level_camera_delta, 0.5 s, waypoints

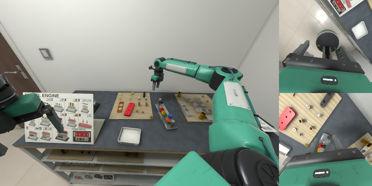R 137 393 683, -5 100 4, 68 0 73, 48. L -294 246 147, 0 100 0, 85 0 53, 110. Base. Head -32 33. Camera 563, 0 55 84, 100 0 0

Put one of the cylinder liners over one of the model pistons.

R500500500500500499500 L500500500500500500500 B450497349
